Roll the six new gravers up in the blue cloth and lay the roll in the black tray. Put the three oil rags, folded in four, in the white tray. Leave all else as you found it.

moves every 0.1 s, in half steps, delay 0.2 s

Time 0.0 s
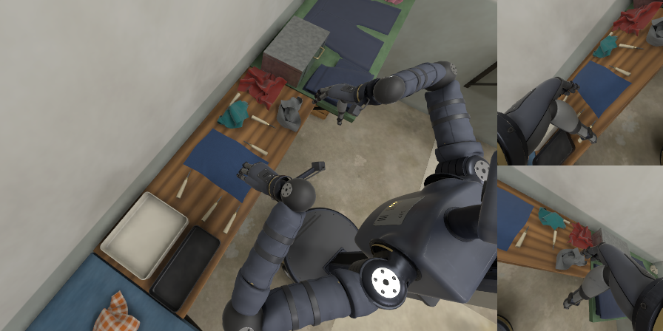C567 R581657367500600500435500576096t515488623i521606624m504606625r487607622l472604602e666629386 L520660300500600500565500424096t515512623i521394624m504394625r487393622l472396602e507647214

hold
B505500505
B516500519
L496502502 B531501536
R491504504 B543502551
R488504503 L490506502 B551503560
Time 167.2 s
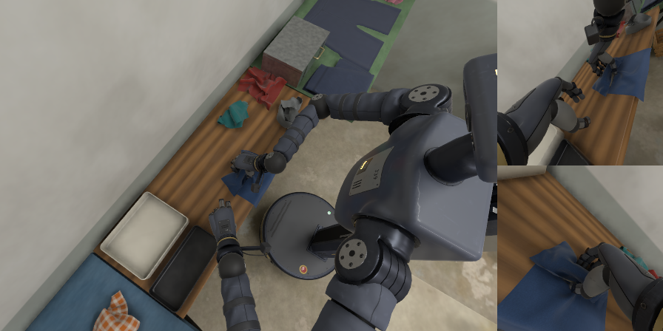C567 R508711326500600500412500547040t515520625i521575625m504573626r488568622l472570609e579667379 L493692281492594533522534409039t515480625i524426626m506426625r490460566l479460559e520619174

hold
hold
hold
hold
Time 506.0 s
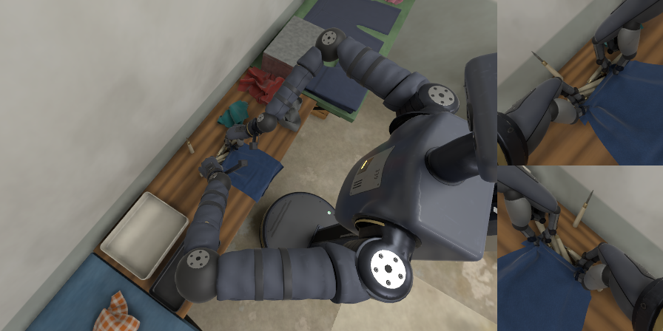C567 R497711355492598484404497529000t517544622i523556625m505554624r490543556l478542551e572618402 L482711329513598512559502419000t517456623i524444626m506448624r490457556l478458551e485616240

R483502522 L483500520t499495498i499507497
R482502519 L482500519e501506517
R481502517 L481502517t499494498e501506513
R478502516 L480502515i498507498e501504513
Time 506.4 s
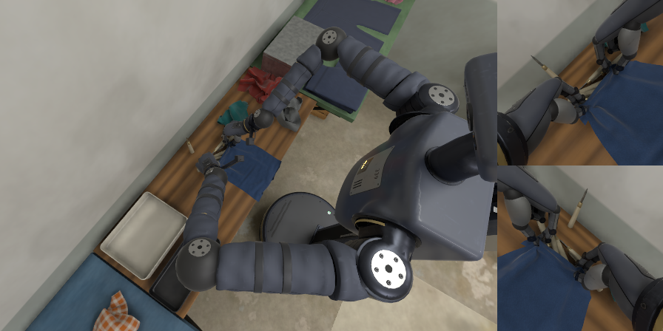C567 R493711359493598484404497529000t517544622i523556625m505554624r490543556l478542551e572618401 L478711334513598512559502419000t517456623i525444626m507448624r490457556l478458551e485615244

R478502516 L480502513e501500517
R477502518e494504496 L478502516e502500514
R477502518e497508497 L477502517e502502519
R478502516e496508495 L478502516t499492497i498508497m499503498e501500517
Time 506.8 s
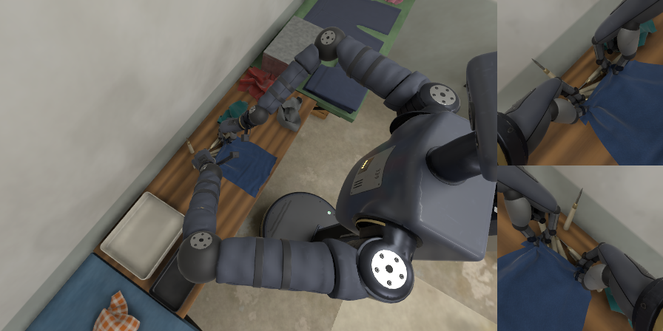C567 R489711362493598484404497529000t517544622i523556625m505554624r490543556l478542551e570617400 L474711337513598512559502419000t517457623i525444626m507448624r490457556l478458551e485615248

R480502513e493504494 L480502515t499490497i498509497m499504498e503500516
R481500512e493502494 L481502512t499494498i498507498m500503499e502504514
R487502510 L484502509t499491497i498508497m500504498e501506508
R490502507 L490502507t499488495i497510496m500506497e501506506
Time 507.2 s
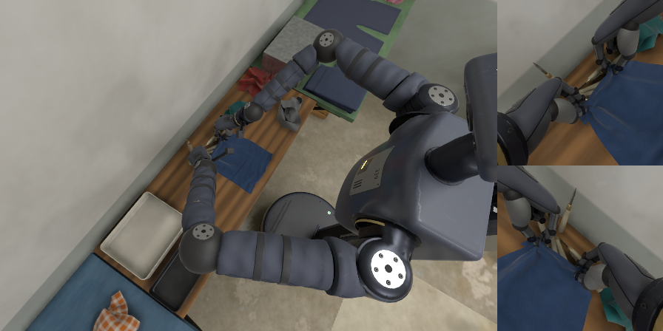C567 R484710366493598484404498529000t517544622i523556625m505554624r490543556l478542551e569618399 L469711340513598512559502419000t517456623i525444626m506448625r490457556l478458551e485615251

Lt500486494i497511495m499507496
Lt500484493i497512495m499508496
Lt500482492i496513495m499509495
Lt500484493i497512495m500508496
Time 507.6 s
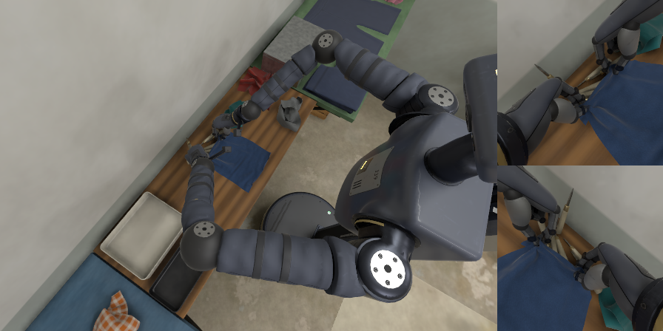C567 R483711366493598484404497529000t517544622i523556625m505554624r490543556l478542551e569618399 L468711341513598512559502419000t517456623i525444626m506449625r490457556l478458551e485616252

Lt500482492i496514495
Lm499509495
Lt500485494i497512496m499507496
Lt500486494
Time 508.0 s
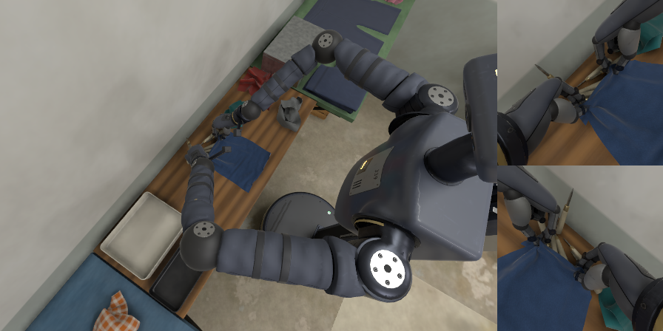C567 R483711366493598484404497529000t517544622i523556625m505554624r490543556l478542551e569618399 L468711341513598512559502419000t517456623i524444626m506449625r490457556l478458551e485616252

Lt501484493i497512495
Lt501482492i496513495m500508496
Lt501481491i496514494m500509495
R504494498 L506494498i497514494
